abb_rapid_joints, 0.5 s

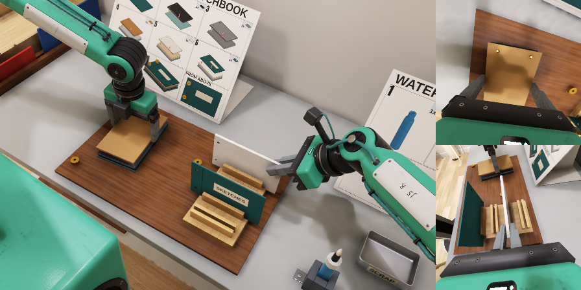R joints 100 54 -114 104 -45 47 -69, 559 -165 109, -5 70 -71, 100 8 0, 9. L joints 107 39 -124 116 92 -64 -97, 504 182 48, 1 1 -100, 18 -98 -1, 100. Torso joints 557. Base. Camera 44 -311 771, 57 32 -76, 56 -83 7
T_ROB_R: MoveAbsJ [99.6,53.9,-114.5,104.0,-45.0,46.9,-69.4], vmax, fine, tool0;
T_ROB_R: g_MoveTo 9.2;
T_ROB_L: MoveAbsJ [107.3,39.4,-124.2,116.3,91.6,-63.9,-97.2], vmax, fine, tool0;
T_ROB_L: g_MoveTo 100.1;
Set_torso [557.2];
Set_base [0.0,0.0,0.0];

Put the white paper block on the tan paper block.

T_ROB_R: MoveAbsJ [100.3,53.7,-115.2,104.0,-44.4,46.8,-69.7], vmax, fine, tool0;
T_ROB_R: g_MoveTo 0.4;
T_ROB_L: MoveAbsJ [106.2,39.2,-124.5,115.9,90.5,-63.3,-96.9], vmax, fine, tool0;
T_ROB_L: g_MoveTo 90.1;
Set_torso [556.0];
